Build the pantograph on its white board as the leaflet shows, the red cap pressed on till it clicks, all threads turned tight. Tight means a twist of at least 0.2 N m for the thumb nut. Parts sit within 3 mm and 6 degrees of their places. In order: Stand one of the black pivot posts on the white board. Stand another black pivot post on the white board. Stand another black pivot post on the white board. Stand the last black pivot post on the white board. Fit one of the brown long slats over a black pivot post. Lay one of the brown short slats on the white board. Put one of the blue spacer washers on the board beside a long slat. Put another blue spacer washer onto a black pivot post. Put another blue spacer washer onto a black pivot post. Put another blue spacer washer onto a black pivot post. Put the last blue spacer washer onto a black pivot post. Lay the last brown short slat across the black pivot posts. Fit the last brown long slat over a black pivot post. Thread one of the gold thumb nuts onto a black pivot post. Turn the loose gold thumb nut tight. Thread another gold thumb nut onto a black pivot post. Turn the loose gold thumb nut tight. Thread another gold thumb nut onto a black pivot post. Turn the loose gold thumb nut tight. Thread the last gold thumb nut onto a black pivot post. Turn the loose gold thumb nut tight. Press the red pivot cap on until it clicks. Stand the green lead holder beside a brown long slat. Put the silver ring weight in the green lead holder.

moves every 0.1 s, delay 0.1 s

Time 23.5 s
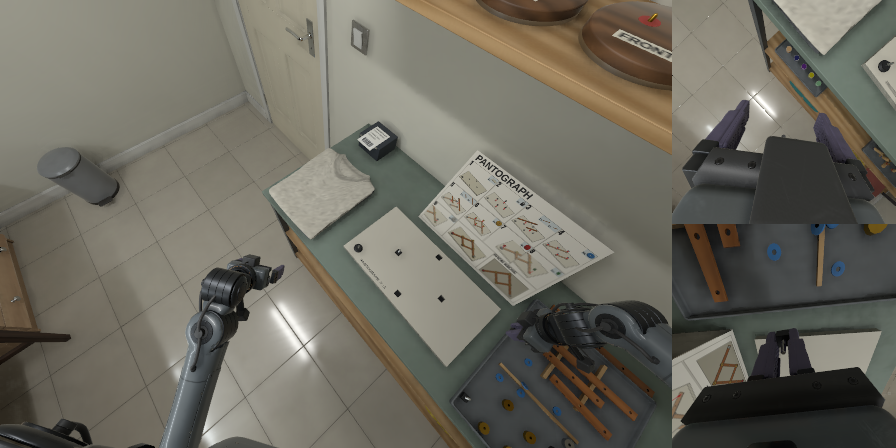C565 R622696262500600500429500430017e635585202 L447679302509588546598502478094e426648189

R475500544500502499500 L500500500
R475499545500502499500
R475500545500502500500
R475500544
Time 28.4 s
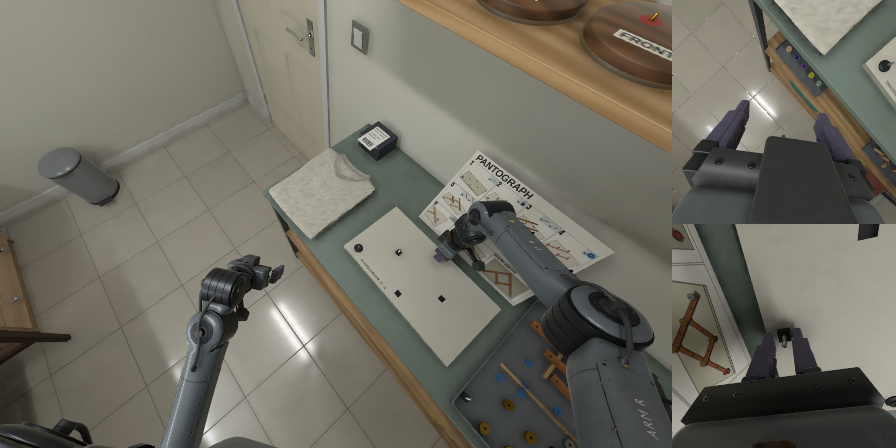C565 R588709320500600500422500437026e595603257 L447679302509588546598502478094e427648189

R501471471
R501483454
R501493445499499500500
R500498444
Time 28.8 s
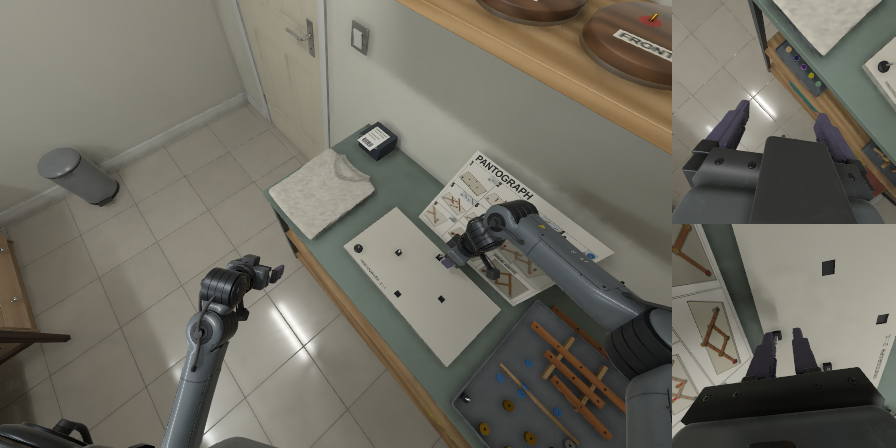C565 R588696308500600501423501437026e612596246 L447679302509588546598502478094e427648189

R500500445500499501500
R501501445500499501500
R501501444499499500500e521492462
R500501445499498500500e518491463
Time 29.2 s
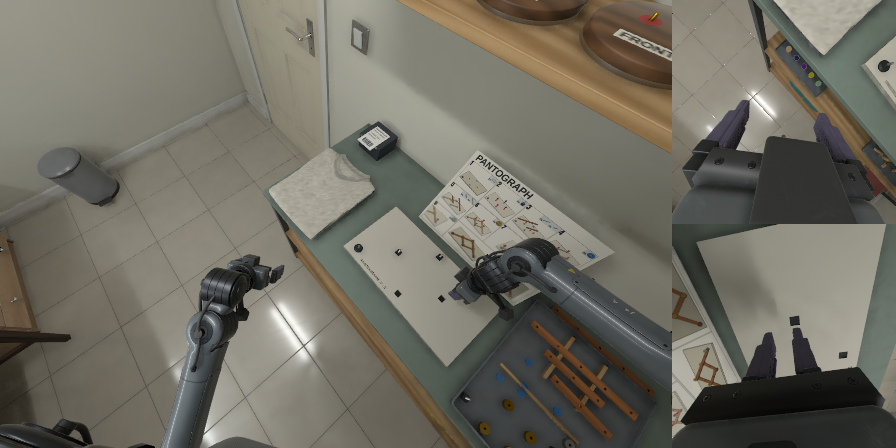C565 R589696284500600501424501435026e625595227 L447679302509588546598502478094e427648189

R500500446e516491461
R501501445e514491460
R501501445500499500500e512488461
R500500445
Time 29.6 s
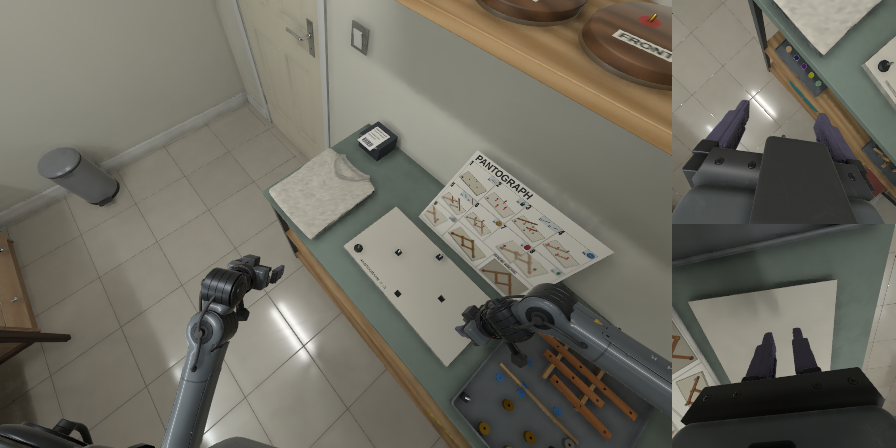C565 R590695257500600500424500435026e632590208 L448678301509588546598502478094e427647188

R500500445500499501500
R501501445
R501502449500499500500
R501505454500498500500
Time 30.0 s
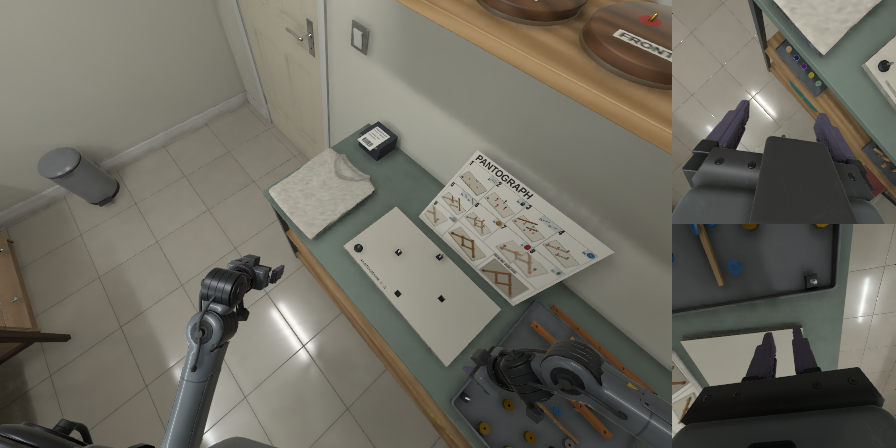C565 R589696235500600500426500433026e635585192 L447679302509588546598502478094e427648189

R500509464
R500512474
R500511487
R501508495500499500500
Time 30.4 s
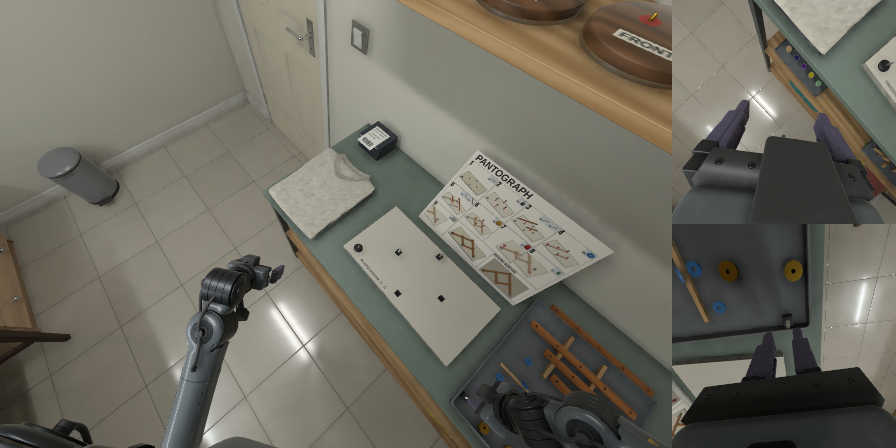C565 R590700218500600500427500432026e635580182 L447679302509588546598502478094e427648189

R500505499
R500502500
hold
hold
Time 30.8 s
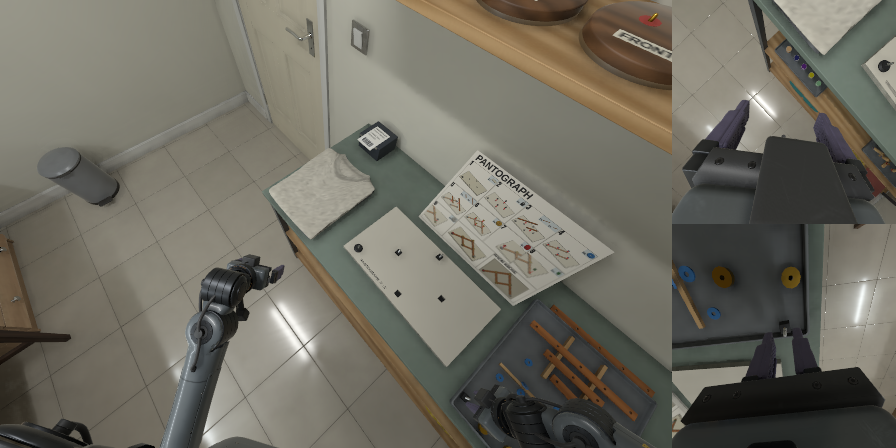C565 R590702217500600500427500431026e635581182 L447679302509588546598502478094e426648189

hold
R500507501500499500500
R500515501500497500500
R500523500
R500526500
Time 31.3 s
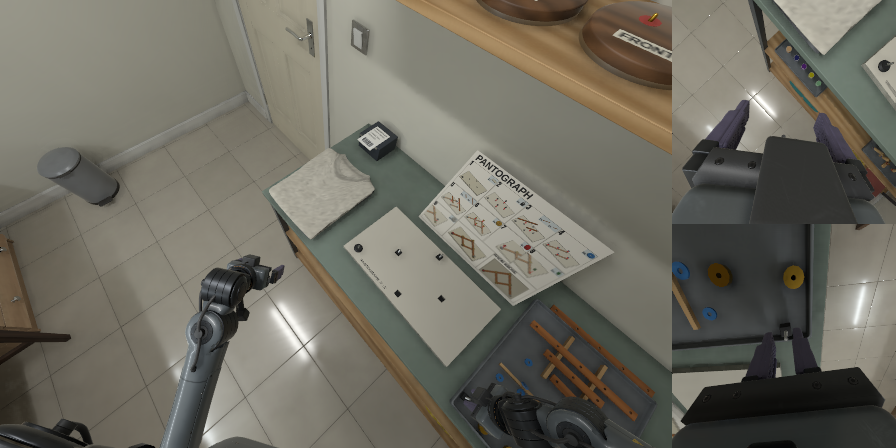C565 R590707217500600500429500429026e635583184 L447679302509588546598502478094e426648189

R500520500
R500511500
R500505500
R500502500
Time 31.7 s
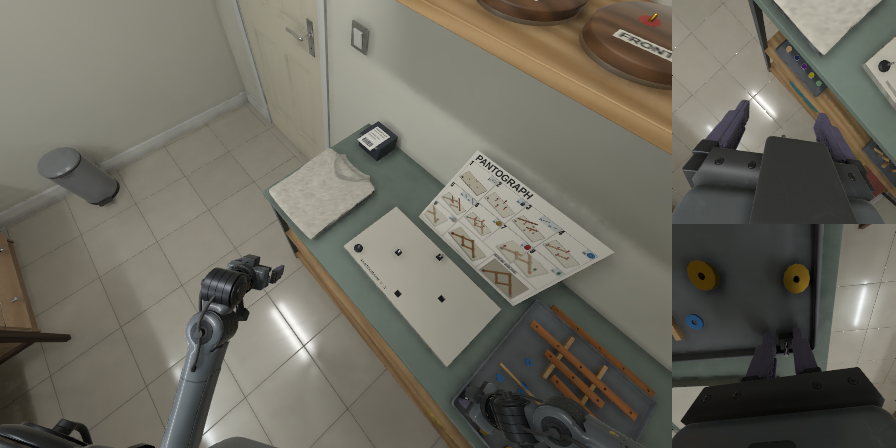C565 R590714217500600500429500429026e634588187 L447679302509588546598502478094e426648189

R500501500
hold
hold
R500500500500500500491
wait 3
